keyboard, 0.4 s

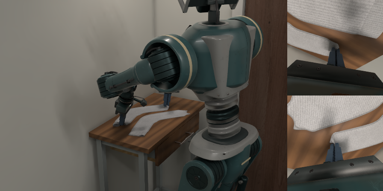R 99 769 1875, -12 99 -2, -97 -12 -23, 3. L -125 767 1661, -20 96 21, -33 13 -93, 2. Base. Camera 1590, -1 36 93, 100 3 0

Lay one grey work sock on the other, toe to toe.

R> d26 r42 s29 q1 x3 L> d26 r43 s49 q1 x2
